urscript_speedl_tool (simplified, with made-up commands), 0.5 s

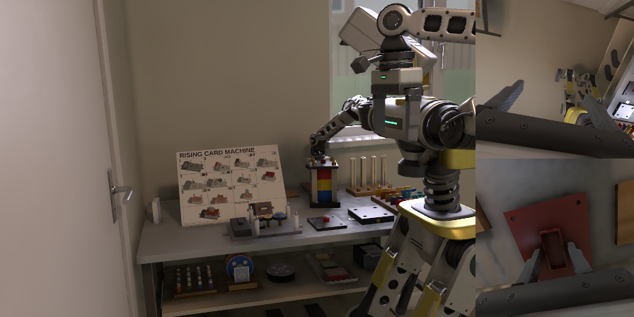R 360 495 1847, 0 100 0, -99 0 -13, 48. L 306 114 791, 0 100 0, -14 0 99, 110. Base. Camera 1293, -1 19 98, 100 6 0

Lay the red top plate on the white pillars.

right: speedl(in_tool([-0.001, 0.000, 0.006, 0.00, 0.00, 0.00]), a=5)
right: rq_move(237)
left: speedl(in_tool([0.000, 0.000, 0.000, 0.00, 0.00, 0.00]), a=5)
left: rq_move(0)
set_base([0.000, 0.000, 0.000])
